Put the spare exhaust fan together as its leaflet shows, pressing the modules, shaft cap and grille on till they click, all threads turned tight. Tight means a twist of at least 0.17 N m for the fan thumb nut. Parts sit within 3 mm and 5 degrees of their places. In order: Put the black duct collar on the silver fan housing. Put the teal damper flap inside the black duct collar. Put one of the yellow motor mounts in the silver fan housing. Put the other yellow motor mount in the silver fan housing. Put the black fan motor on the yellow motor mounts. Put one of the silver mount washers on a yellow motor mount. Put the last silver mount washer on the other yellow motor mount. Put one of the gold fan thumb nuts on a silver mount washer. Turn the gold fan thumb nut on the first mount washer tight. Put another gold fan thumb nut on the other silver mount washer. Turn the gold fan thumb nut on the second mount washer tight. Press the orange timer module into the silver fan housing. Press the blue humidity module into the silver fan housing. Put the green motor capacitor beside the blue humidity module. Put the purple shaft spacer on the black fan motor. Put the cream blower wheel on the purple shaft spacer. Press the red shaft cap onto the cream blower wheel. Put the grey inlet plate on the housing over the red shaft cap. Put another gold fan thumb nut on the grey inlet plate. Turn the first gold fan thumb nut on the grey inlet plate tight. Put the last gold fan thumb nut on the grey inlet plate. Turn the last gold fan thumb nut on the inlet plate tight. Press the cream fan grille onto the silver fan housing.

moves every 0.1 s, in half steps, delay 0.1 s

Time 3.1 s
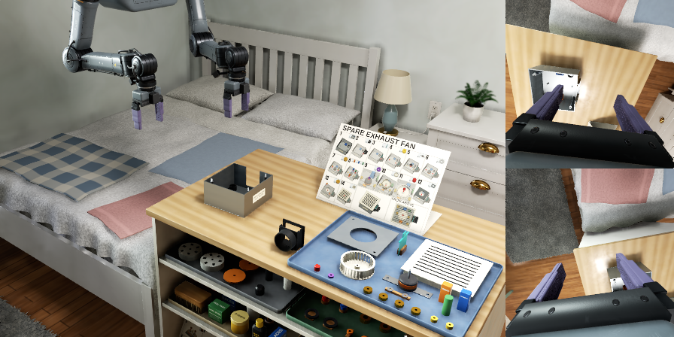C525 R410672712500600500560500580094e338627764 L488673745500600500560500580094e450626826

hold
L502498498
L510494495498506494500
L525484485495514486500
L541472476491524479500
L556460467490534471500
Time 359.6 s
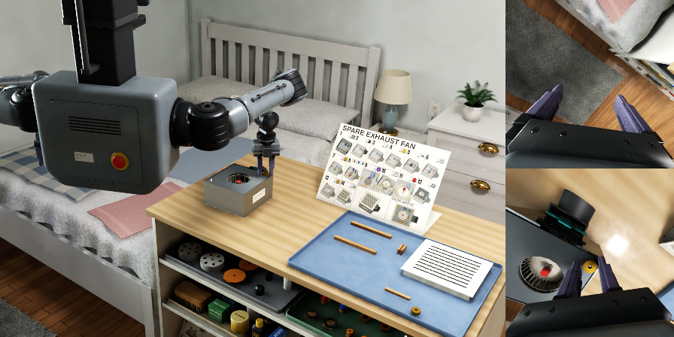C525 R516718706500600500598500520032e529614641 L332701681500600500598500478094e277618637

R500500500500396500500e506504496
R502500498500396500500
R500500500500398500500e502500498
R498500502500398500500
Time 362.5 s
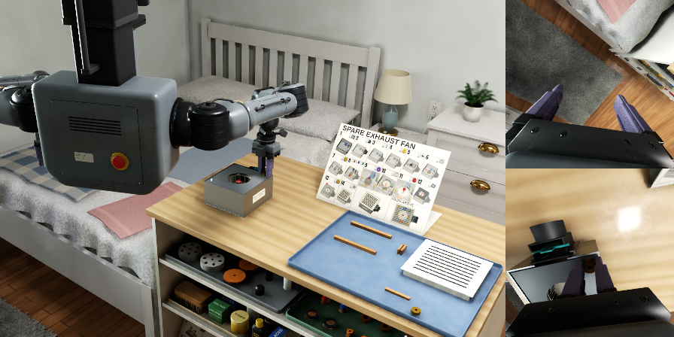C525 R516719706500600499567499426022e531623639 L332701681500600500598500478094e277619637

R500502500500604500500e500504498
R498500500500604500500e500500498
R500500500500602500500
R500502500500602500500e500500500
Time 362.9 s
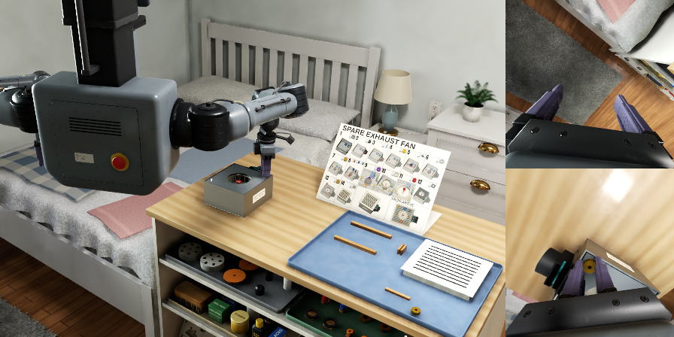C525 R516719706500600499495499400022e531624639 L332701681500600500598500478094e277619637

R500500500500604500500e500498502
R498500500500604500500e500498498
R500500500500604500500e500498498
R500500500500602500500e500496498
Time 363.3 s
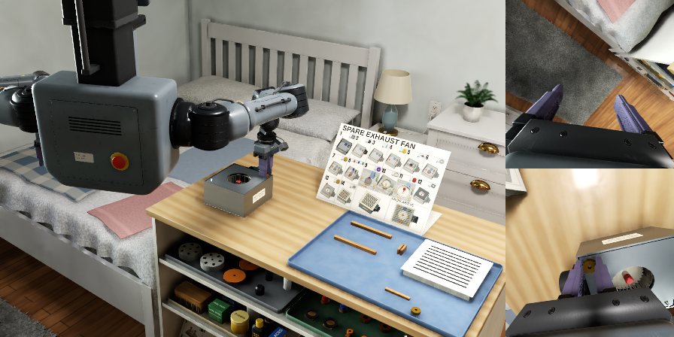C525 R516719706500600500432499426022e531623639 L332701681500600500598500478094e277618637

R500502500500602500500
R500502500500596500500e502512494
R500500500500560500500
hold
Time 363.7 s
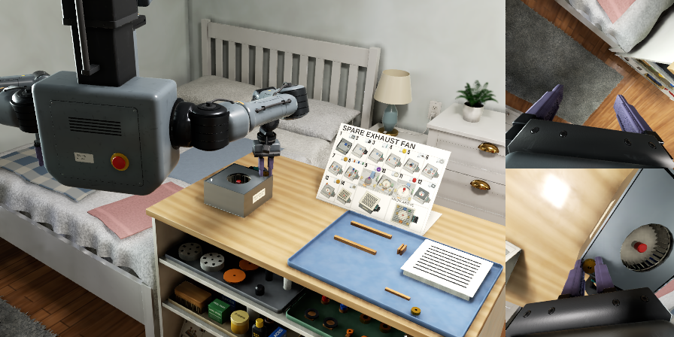C525 R516719706500600500400500493022e531624639 L332701681500600500598500478094e277618637

hold
hold
R500500500500500500510
hold
hold
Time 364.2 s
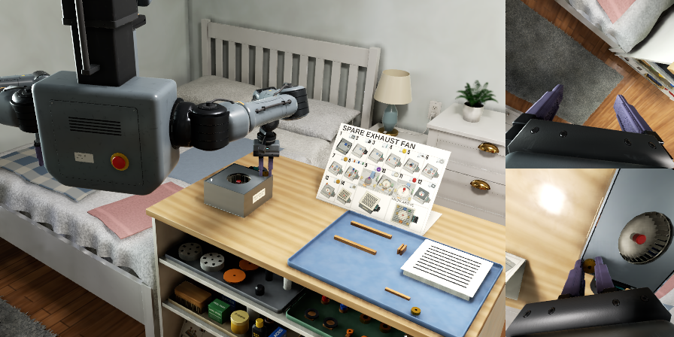C525 R516719706500600500400500502022e531625639 L332701681500600500598500478094e277618637

hold
hold
hold
R500500502500478500500
R500500500500436500500
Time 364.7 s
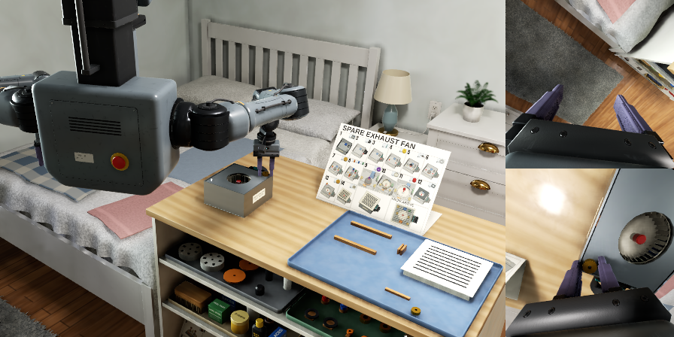C525 R516719706500600500400500502032e531625639 L332701681500600500598500478094e277618637

R500498500500406500500
R500500500500398500500e494476502
R498500500500396500500
R498500500500396500500
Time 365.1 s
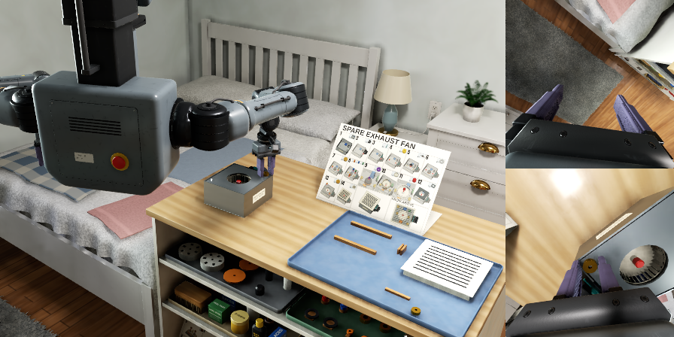C525 R516719706500600500417499444032e531621640 L332701681500600500598500478094e277618637

R500500500500398500500
R502500500500398500500e494476506
R502500500500398500500
R500498500500398500500
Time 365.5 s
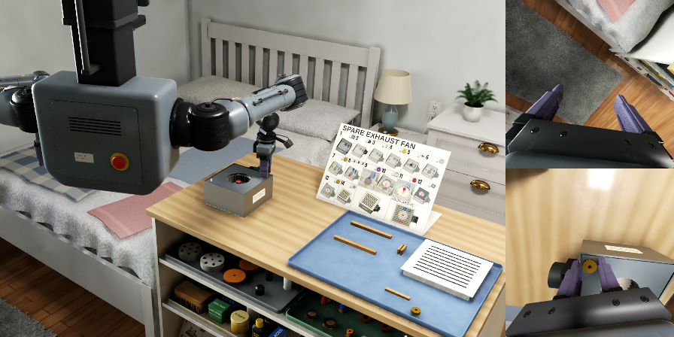C525 R516719706500600499481499402032e529617641 L332701681500600500598500478094e277618637

R500500500500398500500e498488502
R500500500502396500500e502496498
R500500500500396500500e504500498
R500500500500398498500e500504500
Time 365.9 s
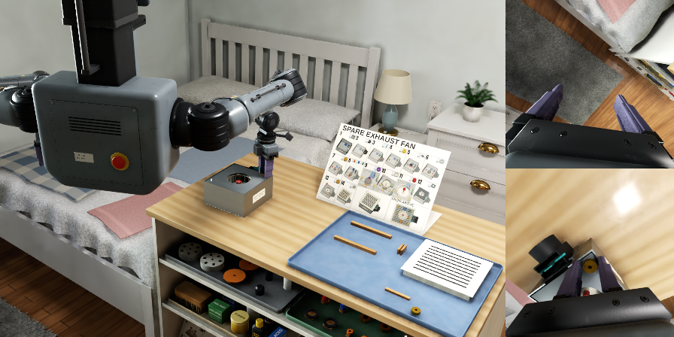C525 R516719706500600500556500417032e528614641 L332701681500600500598500478094e277618637

R500500500500398500500
R500500500500398500500e500498500
R500500500500420500500
R500502500500462500500e504504498
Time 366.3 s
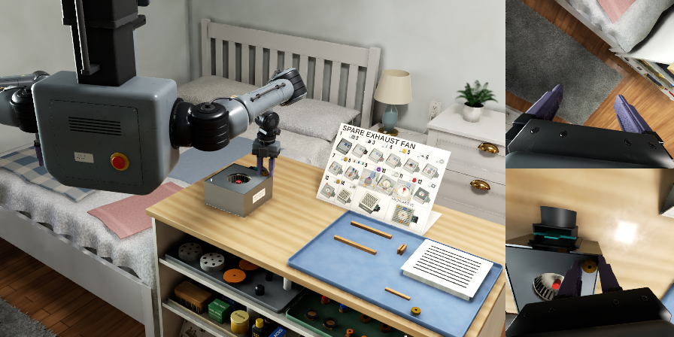C525 R516718706500600500598500481032e528614642 L332701681500600500598500478094e277618637

hold
hold
R500500500500500500468
hold
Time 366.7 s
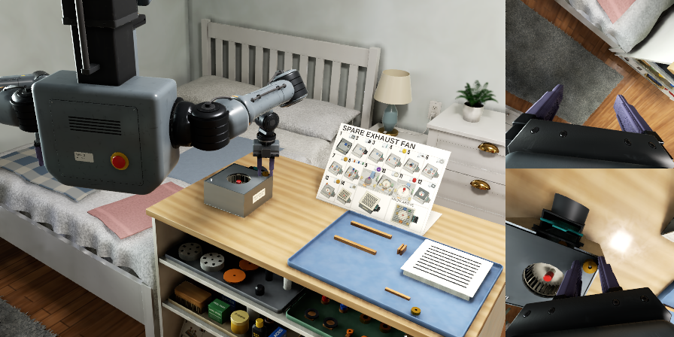C525 R516719706500600500600500498032e529614641 L332701681500600500598500478094e277618637

hold
hold
R500498500
hold
R500500500500524500500
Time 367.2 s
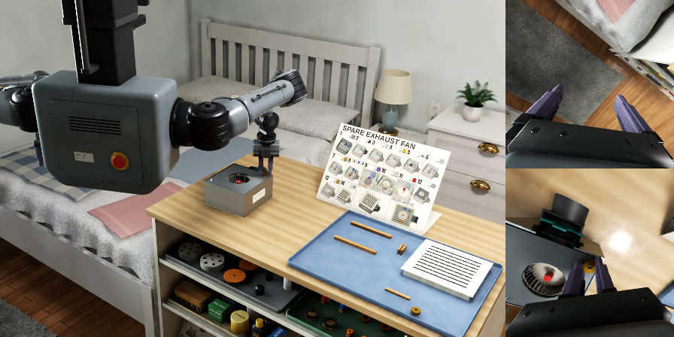C525 R516719706500600500600500498022e529614641 L332701681500600500598500478094e277618637

R500500500500562500500
R500500500500590500500
R500500500500598500500
R500500500500598500500
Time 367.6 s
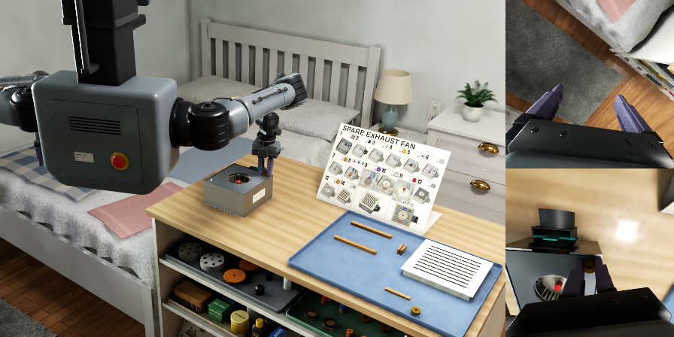C525 R516719706500600500591500458022e530617641 L332701681500600500598500478094e277618637

R500500500500598500500
R500500500500598500500
R500502500500598500500e502516496
R500502500500598500500
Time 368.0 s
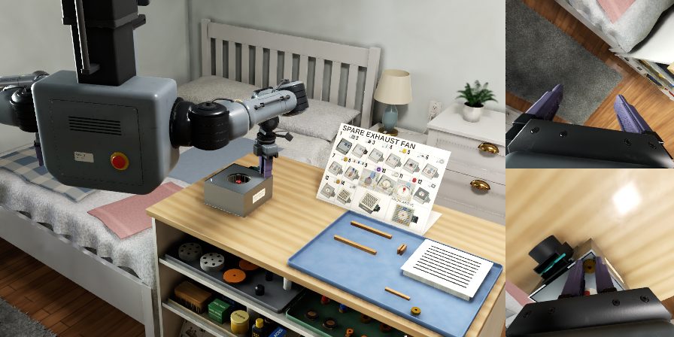C525 R516719706500600500538499408022e531622640 L332701681500600500598500478094e277618637

R498502500500598500500e500506498
R498504500500598500500
R498504500500598502500e500498498
R500504500502598500500
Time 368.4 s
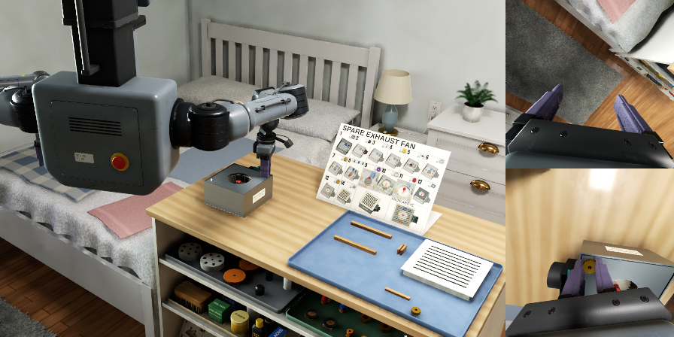C525 R516719706500600499465499406022e531624639 L332701681500600500598500478094e277619637

R500504500500598500500e500500500
R500504500500578500500
R500504500500538500500e500500502
Le500498500
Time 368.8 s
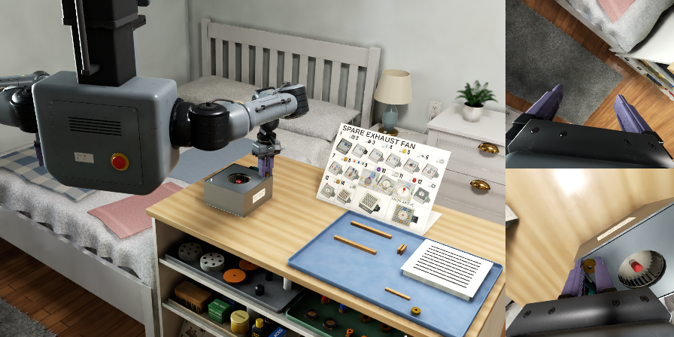C525 R516719706500600500414500449022e531624639 L332701681500600500598500478094e277619637

hold
hold
R500504500500512500500
R500504500500522500500
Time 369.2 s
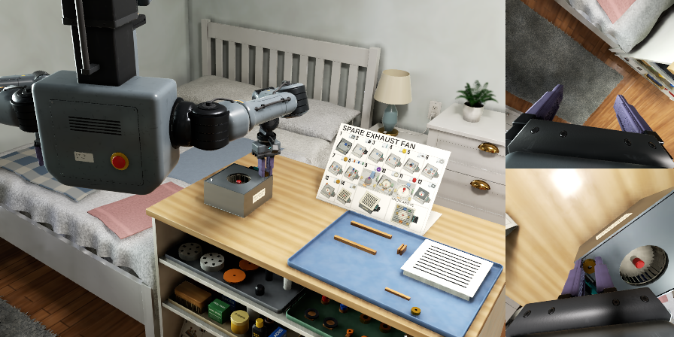C525 R516719706500600500412500452022e531623639 L332701681500600500598500478094e277618637

R500504500500518500500
hold
hold
R500504500502502500510
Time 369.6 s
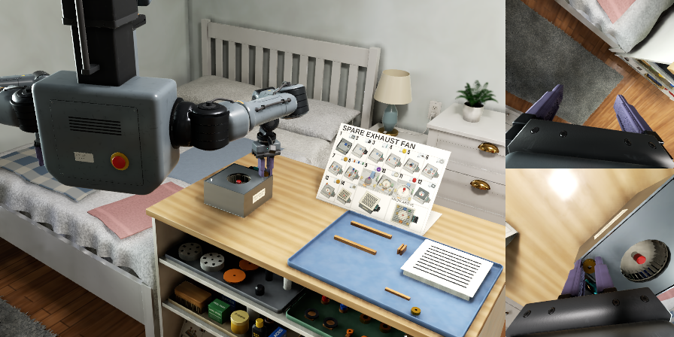C525 R516719706500600500408500461022e531624639 L332701681500600500598500478094e277618637

hold
hold
hold
hold
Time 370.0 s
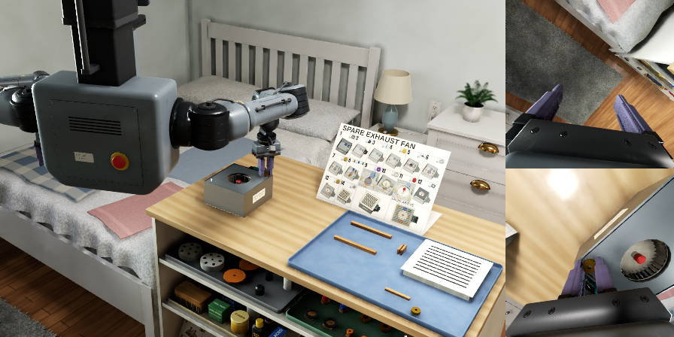C525 R516719706500600500408500461022e531624639 L332701681500600500598500478094e277618637

hold
hold
hold
R500478500e502478500
R502456496500498500500e508464494
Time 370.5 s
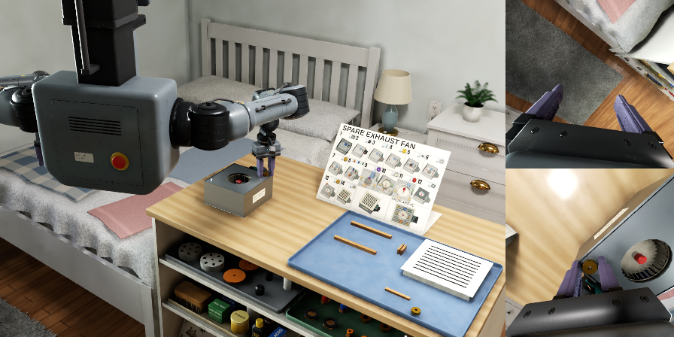C525 R516719706500600500407500462032e532622639 L332701681500600500598500478094e277618637

R517454475500492500500e527458476
R533468448498486500500e543458456 Le500500500
R546486426498480500500e554468439
R553502415498474500500
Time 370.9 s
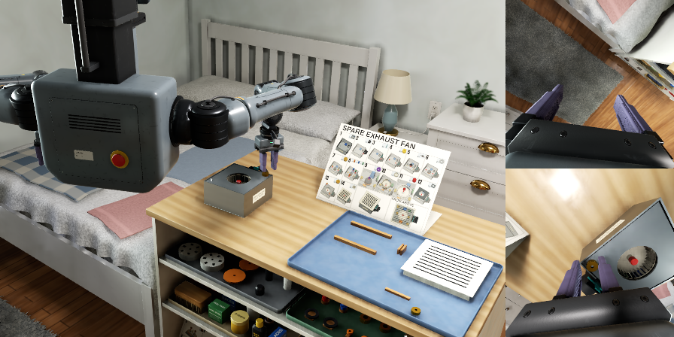C525 R521711698500600500411500455032e540614630 L332701681500600500598500478094e277619637

R555508411500472500500
R557512413500472500500
R557514413500474500500
R555514413500474500500
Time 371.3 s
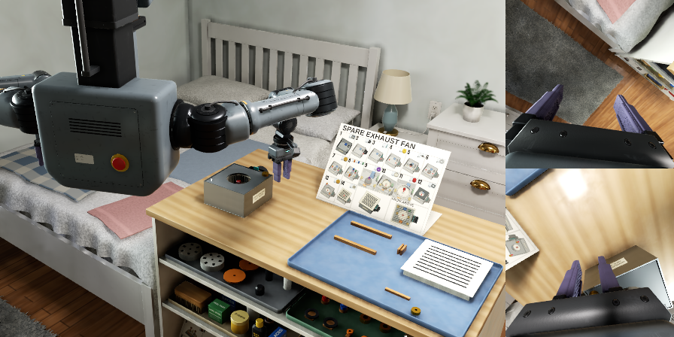C525 R531712681500600500421500439032e549614616 L332701681500600500598500478094e277619637

R555514411498474500500
R555514411498474500500
R555514413500474500500
R557516411500472500500
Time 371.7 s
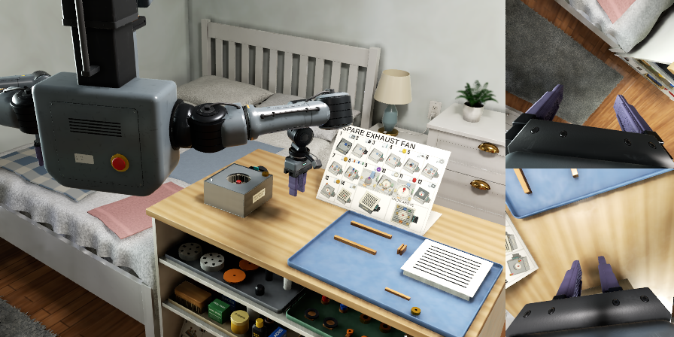C525 R543715661500600500434500424032e557616596 L332701681500600500598500478094e277619637

R557514411498472500500
R555514413500474500500
R555514413500474500500
R555514411498474500500
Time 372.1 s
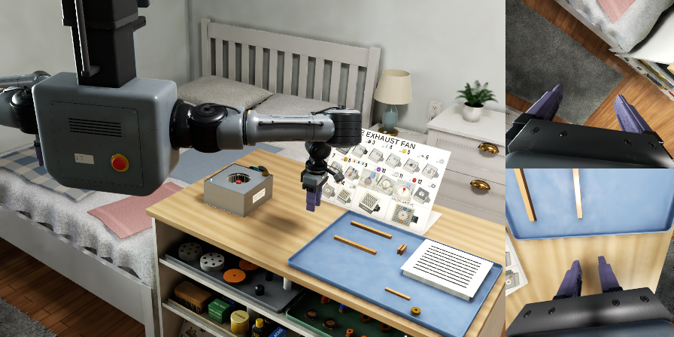C525 R556718642499600500452500413032e560621574 L332701681500600500598500478094e277619637

R555514413500474500500
R555514413500472498500
R557514411500472498500
R557514411500474500500
